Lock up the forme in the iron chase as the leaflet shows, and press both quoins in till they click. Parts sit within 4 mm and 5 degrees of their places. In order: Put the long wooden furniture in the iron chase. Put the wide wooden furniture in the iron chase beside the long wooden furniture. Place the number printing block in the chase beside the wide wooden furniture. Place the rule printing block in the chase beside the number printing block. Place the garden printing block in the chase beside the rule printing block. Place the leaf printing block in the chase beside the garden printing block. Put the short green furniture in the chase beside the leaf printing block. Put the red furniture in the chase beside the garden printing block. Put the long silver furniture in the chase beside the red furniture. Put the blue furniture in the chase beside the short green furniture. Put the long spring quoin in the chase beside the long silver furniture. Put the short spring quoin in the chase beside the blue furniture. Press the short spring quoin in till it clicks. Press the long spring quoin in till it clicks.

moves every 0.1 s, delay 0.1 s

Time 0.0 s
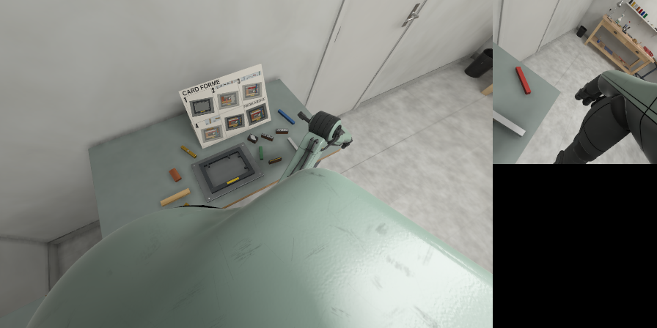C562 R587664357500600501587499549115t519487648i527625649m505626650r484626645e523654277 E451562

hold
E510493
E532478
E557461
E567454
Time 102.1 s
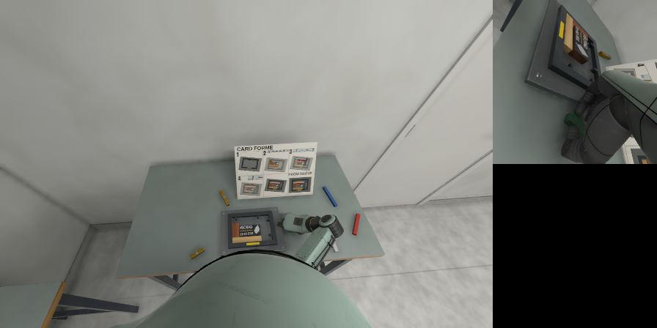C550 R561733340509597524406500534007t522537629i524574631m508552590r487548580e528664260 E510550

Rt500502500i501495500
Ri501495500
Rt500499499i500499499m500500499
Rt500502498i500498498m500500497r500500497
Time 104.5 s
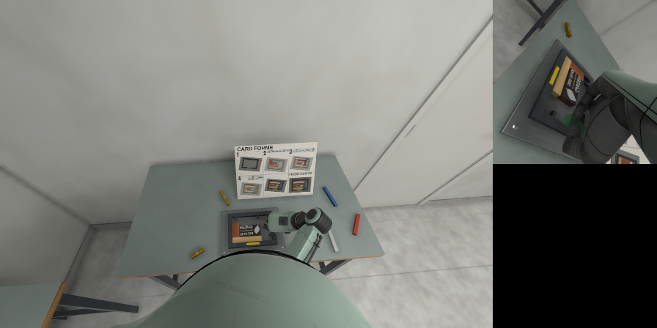C550 R540714333506595529401503510004t522539628i524569631m508554575r487551567e517667250 E510550

R475511493493490506500
R486516496495494505500
R494516499497497503500
R499510500498498501500
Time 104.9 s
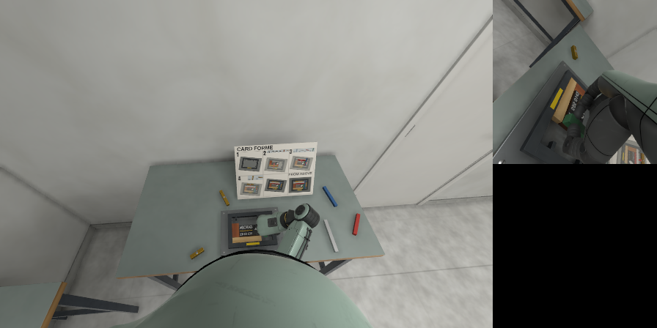C550 R528719329495598520400496494004t522539628i524569631m508554575r487551567e517667252 E510550

R500503500
hold
hold
R499502500
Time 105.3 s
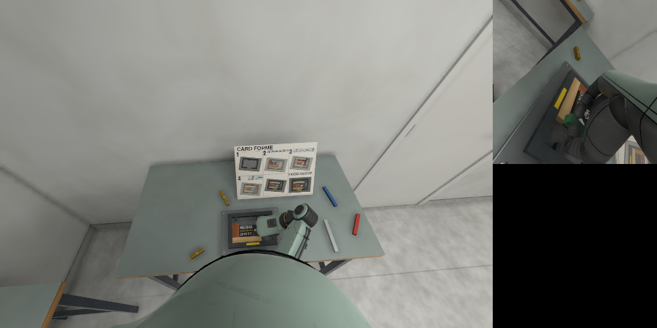C550 R527721329494598519400495493004t522539628i524569631m508554575r487551567e517667252 E510550

R499505500
R499509499500499501500
R500511499
R500512500500500500500
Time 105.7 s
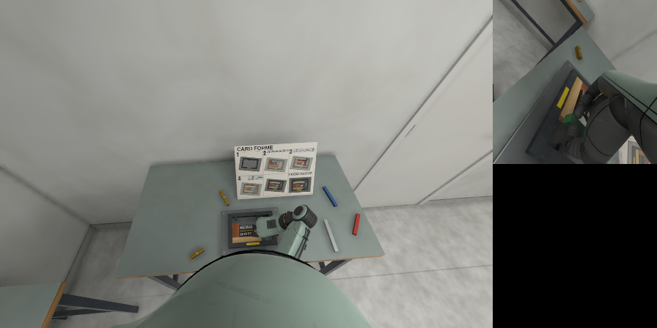C550 R527724329493598519400495492004t522539628i524569631m508554575r487551567e517667252 E510550

R500511500
R498507498
R497502497
R497500497
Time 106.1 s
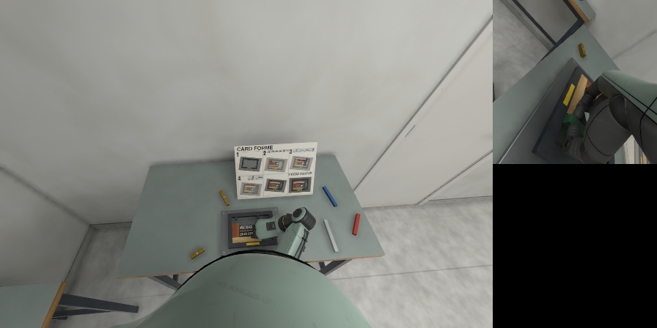C550 R527728329494598519400495492004t522539628i524569631m508554575r487551567e516667252 E510550

hold
hold
Rt501505498i501495497
Rt500502499i500498499
Rt500499500i500501500
